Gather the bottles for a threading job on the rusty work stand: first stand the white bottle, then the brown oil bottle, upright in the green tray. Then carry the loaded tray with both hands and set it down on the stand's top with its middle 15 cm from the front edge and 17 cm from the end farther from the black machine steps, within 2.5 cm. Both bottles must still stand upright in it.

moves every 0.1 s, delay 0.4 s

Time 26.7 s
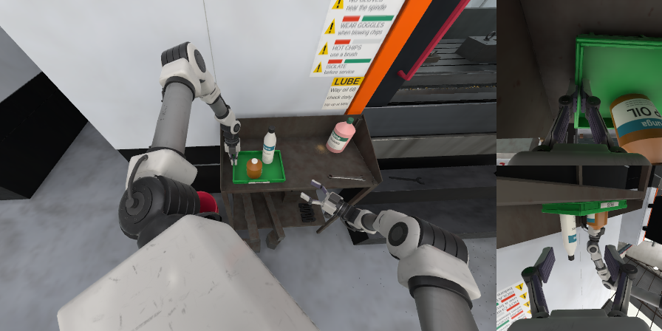C554 R566668342427511568432500427076e587595268 L480679389501599483600500504003e456554373

R500498498
hold
hold
L498500499500499501522
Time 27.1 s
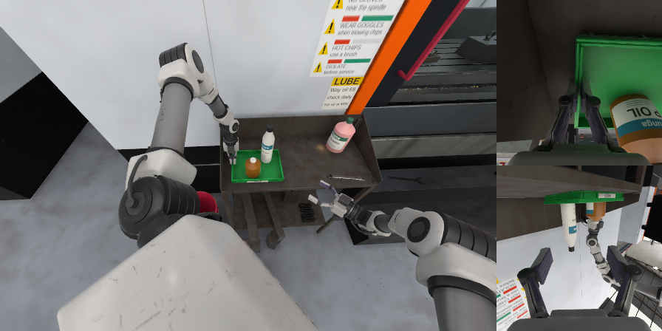C554 R570662338427511567432500426080e591587268 L478679390501599483600500504003e454555373

hold
hold
hold
hold
hold
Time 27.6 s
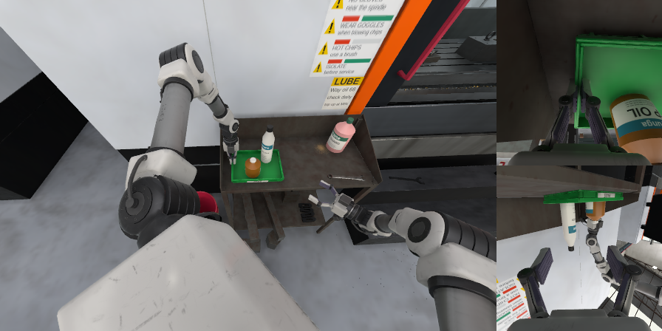C554 R570662337427511567433500426080e592587268 L478679389501599483600500504004e454555373

L500495498
R499499499 L500489499
R499499499 L500479500500500500503
L499466501
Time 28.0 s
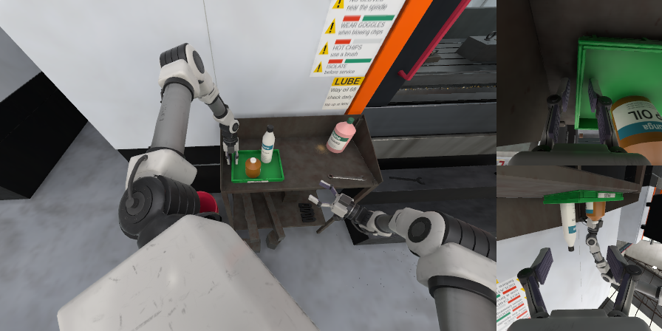C554 R570662337427511567433500426080e592587267 L478680389500599483600501505028e454555372

L499457501500500500510
L499454501
L499461501
L499472500
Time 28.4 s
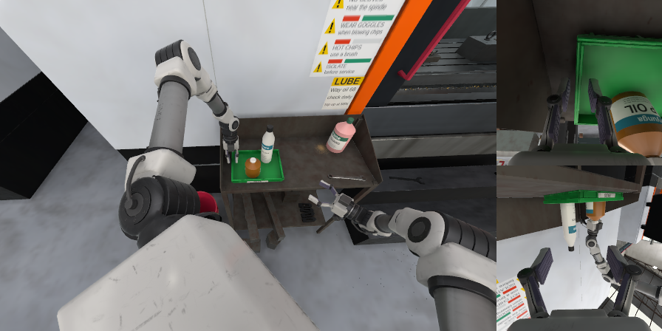C554 R570662337427511567433500426080e592587268 L478676390500599483600501505028e451552372

L499484499
hold
L500498498500500500503
hold
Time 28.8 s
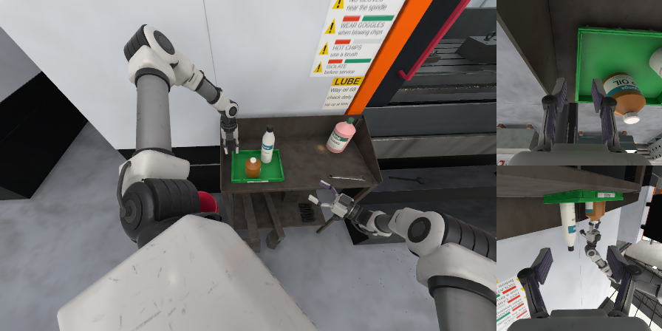C554 R570662337426511567433500426080e592587268 L478660391501599483600500505038e438545367

hold
hold
L499498498500500500503
L499498498500500500503
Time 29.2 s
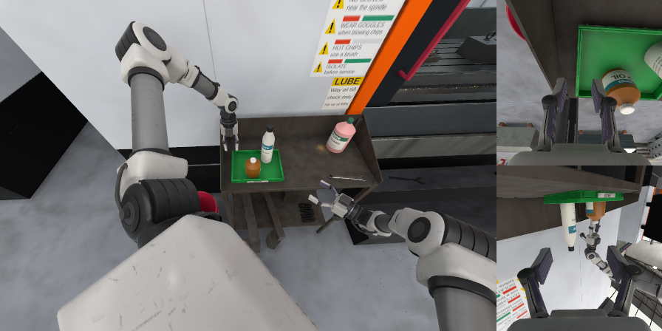C554 R570662337427511567433500426080e592587268 L478655392500599483600500505038e436543366

hold
hold
hold
hold
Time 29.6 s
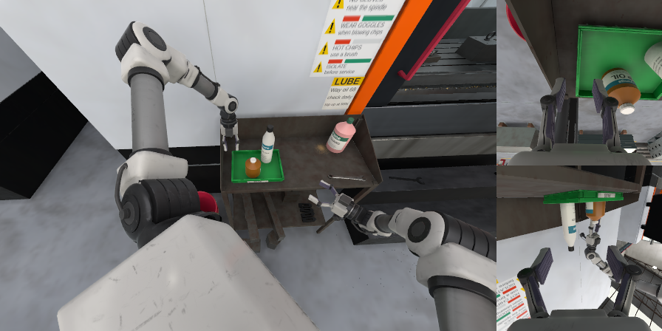C554 R570662337427511567433500426080e592587268 L478655392500599483600500505041e436543366

hold
L499498497
hold
hold
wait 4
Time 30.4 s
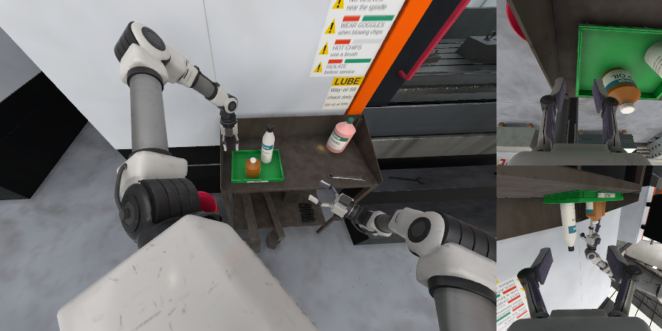C554 R570662337427511567433500426080e592587268 L478655391501599483600500505041e435543366

hold
hold
hold
hold
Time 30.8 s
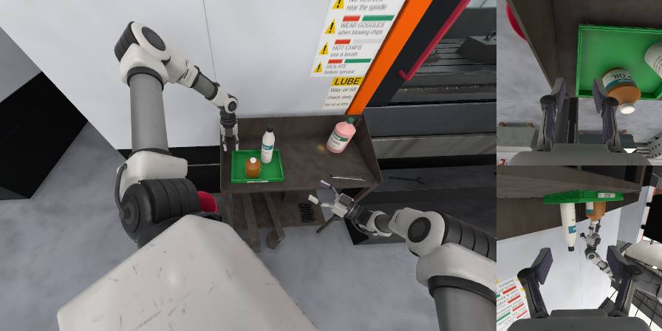C554 R570662337427511567433500426080e592587268 L478655391500599483600500505041e435543366

hold
hold
hold
hold
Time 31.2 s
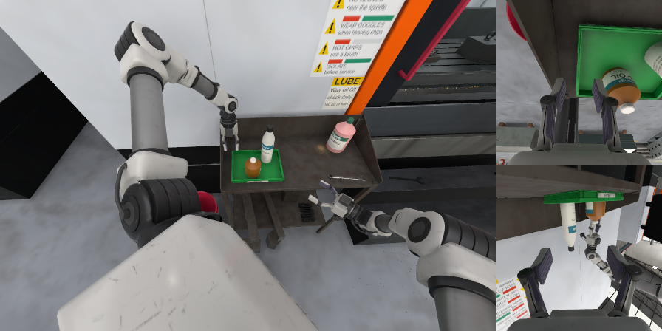C554 R570662337427511567433500426080e592587268 L478655391500599483600500505041e435543366

done
